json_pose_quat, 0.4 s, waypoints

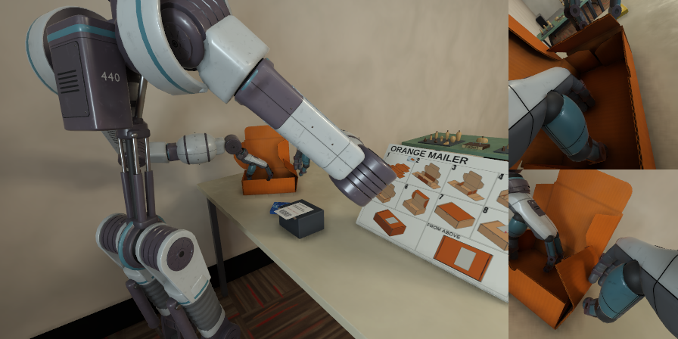R 689 -148 97, 11 35 -93, 71 63 32, 33, tips 22 35 152, 29 85 153, 6 91 154. L 639 50 22, 2 1 -100, -77 64 -1, 76, tips 20 -9 153, 29 -106 154, 6 -104 154. Base. Camera -433 -581 481, 82 50 -29, 50 -86 -9
{"right": {"position": [0.689, -0.148, 0.097], "rotation": [0.020, -0.390, -0.902, -0.185], "gripper": 0.033, "thumb": [0.022, 0.035, 0.152], "index": [0.029, 0.085, 0.153], "middle": [0.006, 0.091, 0.154]}, "left": {"position": [0.639, 0.050, 0.022], "rotation": [0.010, -0.424, 0.906, 0.001], "gripper": 0.076, "thumb": [0.020, -0.009, 0.153], "index": [0.029, -0.106, 0.154], "middle": [0.006, -0.104, 0.154]}, "base": [0.000, 0.000, 0.000]}

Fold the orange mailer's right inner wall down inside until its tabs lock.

{"right": {"position": [0.693, -0.143, 0.091], "rotation": [-0.016, -0.407, -0.882, -0.235], "gripper": 0.041, "thumb": [0.021, 0.029, 0.153], "index": [0.030, 0.089, 0.155], "middle": [0.006, 0.089, 0.155]}, "left": {"position": [0.635, 0.051, 0.000], "rotation": [0.007, -0.421, 0.907, 0.006], "gripper": 0.072, "thumb": [0.021, -0.011, 0.154], "index": [0.029, -0.104, 0.154], "middle": [0.006, -0.105, 0.155]}}
